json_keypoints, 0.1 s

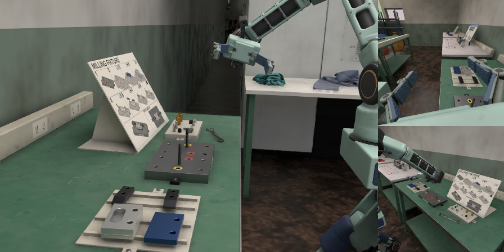R 399 17 288, -3 99 -15, 96 7 26, 128. Base. Camera 413 1092 387, 11 -96 -25, -99 -12 3
{"arm": {"points": [402.3, -101.2, 305.9, 327.6, 12.4, 268.8, 469.8, 22.5, 307.5]}, "base": [0.0, 0.0, 0.000]}

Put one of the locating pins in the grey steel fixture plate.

{"arm": {"points": [423.2, -115.2, 314.6, 367.8, -11.6, 255.5, 459.8, 10.9, 306.8]}, "base": [0.1, 0.0, 0.000]}
